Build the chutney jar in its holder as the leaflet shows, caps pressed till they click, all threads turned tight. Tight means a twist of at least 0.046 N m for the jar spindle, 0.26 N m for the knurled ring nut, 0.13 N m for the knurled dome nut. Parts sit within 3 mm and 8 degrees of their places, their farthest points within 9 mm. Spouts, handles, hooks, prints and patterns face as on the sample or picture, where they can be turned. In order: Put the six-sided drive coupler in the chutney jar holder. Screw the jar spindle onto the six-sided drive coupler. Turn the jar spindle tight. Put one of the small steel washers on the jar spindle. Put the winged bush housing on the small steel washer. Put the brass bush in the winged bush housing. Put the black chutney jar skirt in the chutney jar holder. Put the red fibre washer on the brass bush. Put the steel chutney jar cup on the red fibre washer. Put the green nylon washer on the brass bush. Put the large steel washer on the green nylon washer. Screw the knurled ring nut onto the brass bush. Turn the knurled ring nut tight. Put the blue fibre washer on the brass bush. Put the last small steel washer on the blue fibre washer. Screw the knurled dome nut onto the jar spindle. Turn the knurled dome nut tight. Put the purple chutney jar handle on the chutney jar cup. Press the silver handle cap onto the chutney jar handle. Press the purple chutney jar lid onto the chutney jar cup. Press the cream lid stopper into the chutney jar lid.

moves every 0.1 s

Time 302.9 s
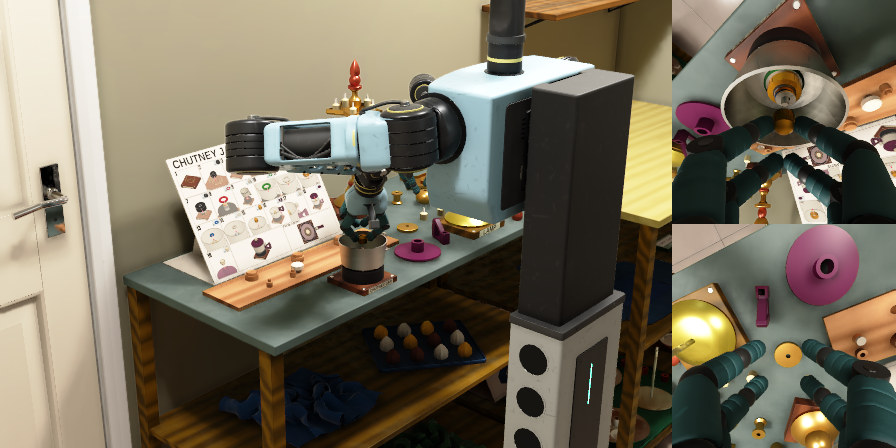C522 R549691798500600500410500457030t518477631i519523631m481523631r481477632e626640789 L515696738491587549402500481014t519515630i519485630m481492628r481507629e468627659

L500506498
L500506498
L500506498
L500507499
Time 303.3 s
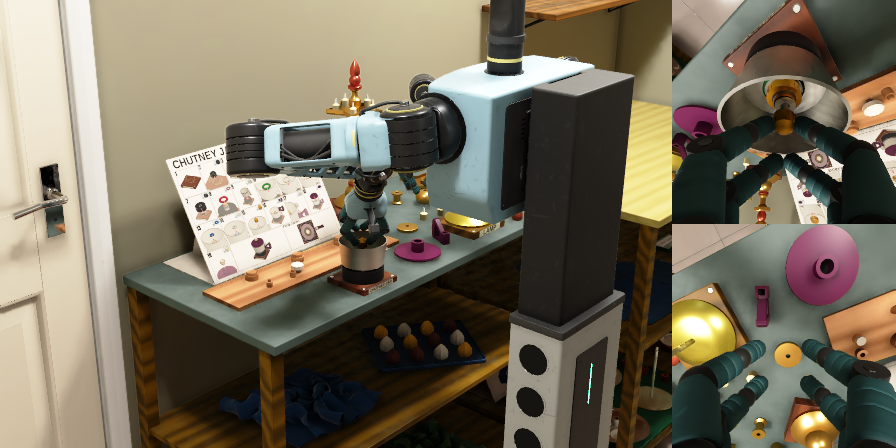C522 R549691798500600500410500457030t518477631i519523631m481523631r481477632e626640789 L514698738491587549402500481014t519515630i519485630m481492628r481507629e468628659

L500507499
hold
hold
hold
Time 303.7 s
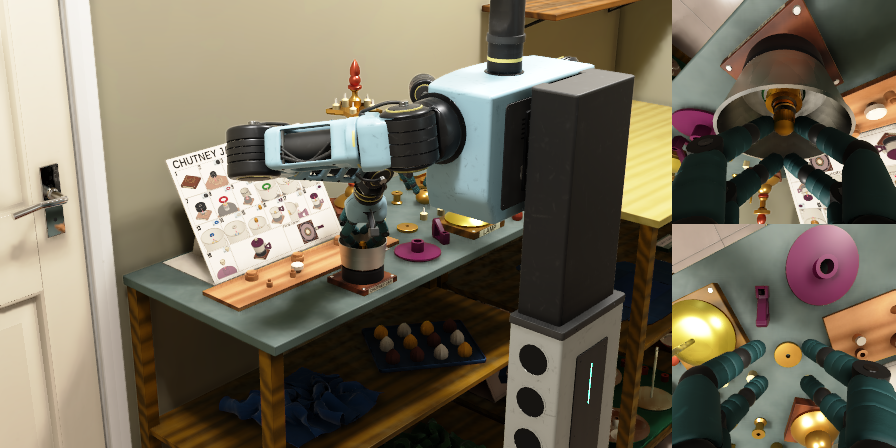C522 R549691798500600500410500457030t518477631i519523631m481523631r481477632e626640789 L514700738491587549402500481014t519515630i519485630m481492628r481507629e468629659

L500500498499513500500
L501500498499527500500
L503501497499547500500e492473486
L504501496500561500500t500495498i500508498m500503499r500497499
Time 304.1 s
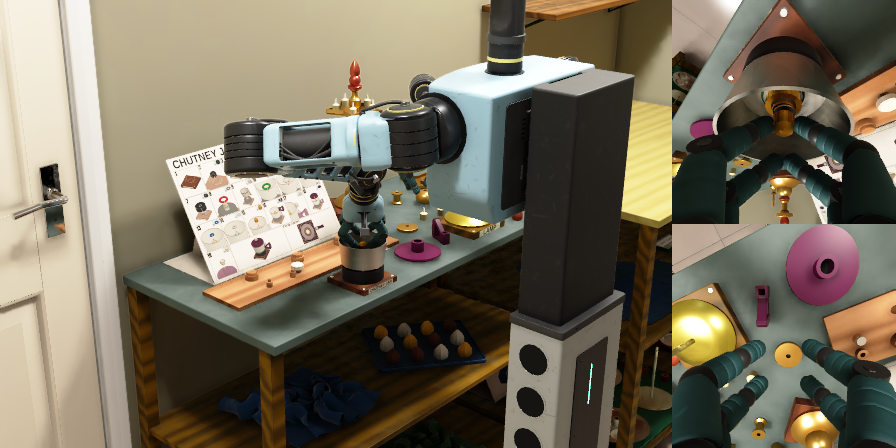C522 R549692798500600500410500457030t518477631i519523631m481523631r481477632e626640789 L515700737502588548400500505014t519515630i519485630m481492628r481507629e467626656

Re500501500 L504500496500567499500t500494498i500510497m500505499r500495498e498458503
L502498498501566499500t500493497i500511496m500506498r500494497e500474507
L502497499502566499500t500491497i500512496m500508497r500492497
L503497498502570499500i500512495m500508496r500492496
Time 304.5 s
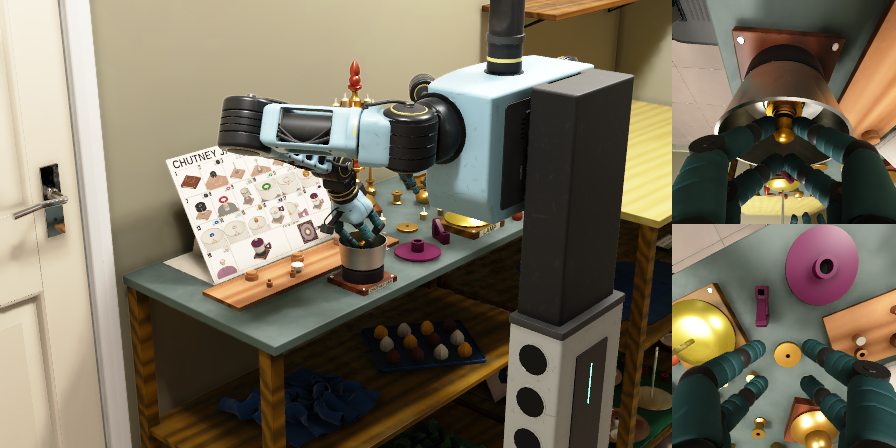C522 R549691798500600500410500457030t518477631i519523631m481523631r481477632e626640789 L516701736533588534428500569011t519513630i519487630m481494628r481506628e467617657

L505497496501576498500t500491497i500513495m500509496r500491496
L505497494501580498500i500513495
L505497493500582497500i500510496m500510496r500490496
L504498493500583498500t500495499
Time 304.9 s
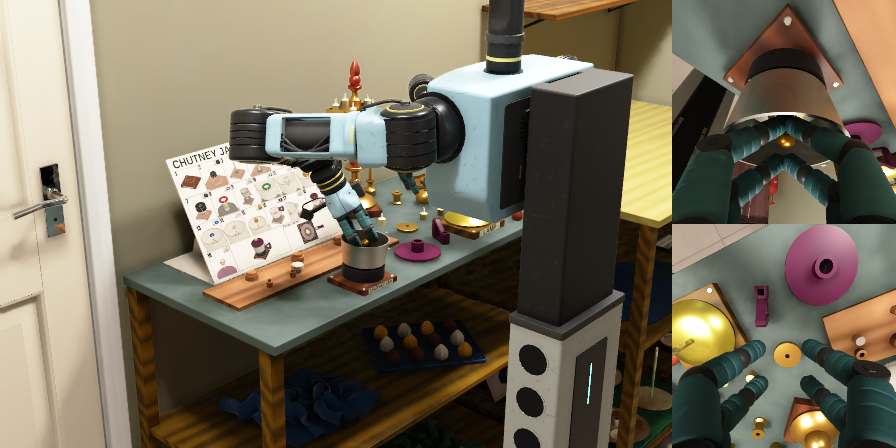C522 R549691798500600500410500457030t518477631i519523631m481523631r481477632e626640789 L517700734548588499503500600000t519508628i519495628m481494628r481506628e470624666

L503499492499583499500t500499501i500501500m500504499r500496499
L502499491499583499500t499500501i500498501m500502500r500498500
L501500491499582500500m500502499r500498499e541494550
L499500491499582500500e539491543
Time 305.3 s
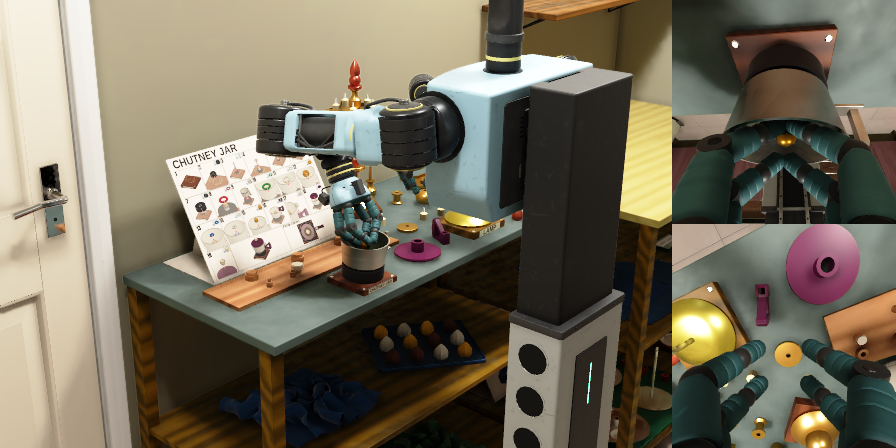C522 R549692799500600500410500457030t518477631i519523631m481523631r481477632e626639789 L516700732530587461580499560000t519509629i519493628m481493629r481507629e481626683

L496500494499582501500i500502499m500504498r500496498e537488537
L494500496499583501500t500498500i500504499m500505498r500494498
L494500498499583501500
L494500499499583501500
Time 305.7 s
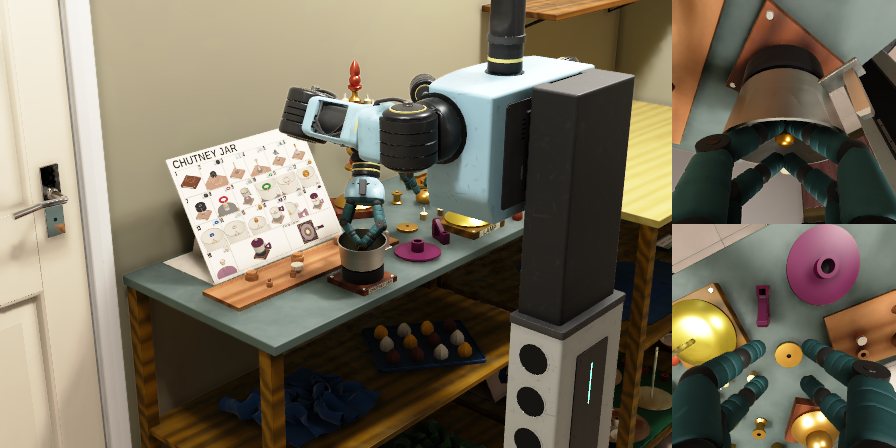C522 R550692799500600500410500457030t518477631i519523631m481523631r481477632e626640789 L514700731489588453597499476000t519509630i519493629m481493629r481506629e491621693

L494500500499582501500
L494500501499582502500e500481500
L495500502500582502500
L496500503500582501500
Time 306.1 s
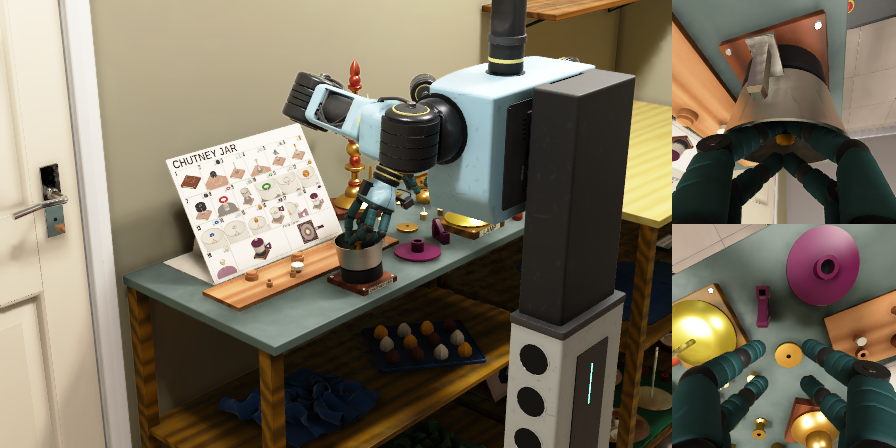C522 R550692798500600500410500457030t518477631i519523631m481523631r481477632e625640789 L513700733456587479542500409000t519509630i519493629m481493629r481506629e492615694

L497500504500582501500
L499500504500582501500
L500500503500578501500
L501500502500567501500
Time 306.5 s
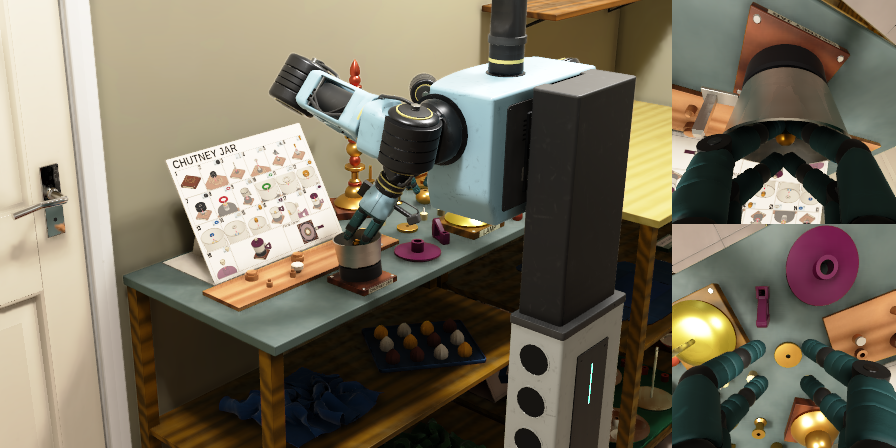C522 R549691798500600500410500457030t518477631i519523631m481523631r481477632e625640789 L512700735456587521457500410000t519509630i519493629m481493629r481506629e486606688

L501500502500551501500i500502499m500503499r500497499
L501500501500531501500t499500500i500501500m500501500r500499500
L500498500t500502500i500499500m500498500r500502500
L500496500t500505500i500497500m500496500r500504500
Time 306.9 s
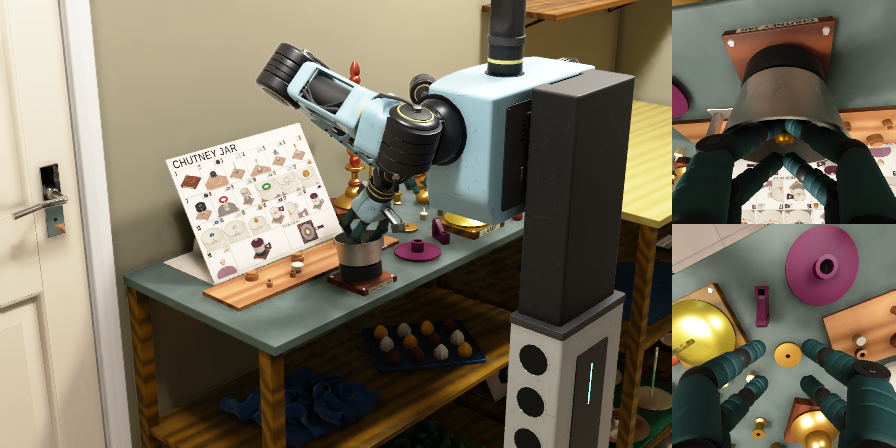C522 R549691798500600500410500457030t518477631i519523631m481523631r481477632e625640789 L513700736469587538423500437001t519509630i519492629m481492630r481507630e483601683

L500494499501497501500t500509500i500492500m500492500r500510500
L499494498501484500500t500511501i500489501m500491501r500510501
L499496497501467500500t500507501i500489501m500492501r500509501
L498498495500448500500i500494501
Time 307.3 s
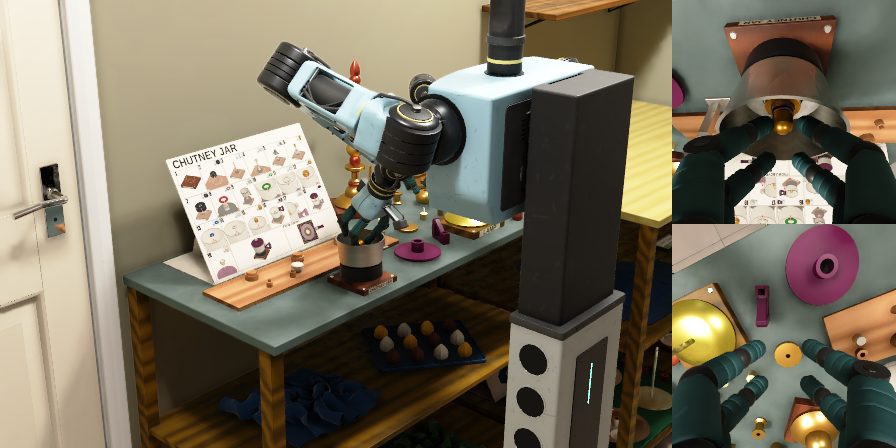C522 R549691798500600500410500457030t518477631i519523631m481523631r481477632e625640789 L512698736464587534431500427021t519519630i519482630m481484630r481516630e484602684

L498499494500433500500i500498501m500497501
L499499493500424500500
L501499492500420501500
L502499492500419501500i500501500m500499500
